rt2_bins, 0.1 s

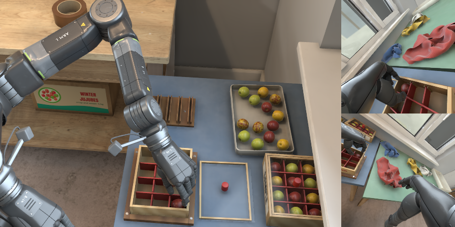R 429 -75 187, 0 0 -100, 100 -9 0, 96, tips 15 -12 123, 21 106 124, 4 106 125, -13 107 122, -28 104 102. L 610 163 61, 18 -10 -98, -86 46 -21, 21, tips 15 -21 124, 15 -72 126, 7 -44 73, -10 -41 62, -22 -40 56. Camera 801 -382 1034, -24 61 -76, 93 36 0

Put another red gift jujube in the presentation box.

0 128 128 128 128 128 128 0 128 128 128 128 128 128 128 128 128 128 128 128 128 128 128 131 134 134 128 128 132 198 128 128 128 128 128 128 128 128 128 127 128 129 128 128 129
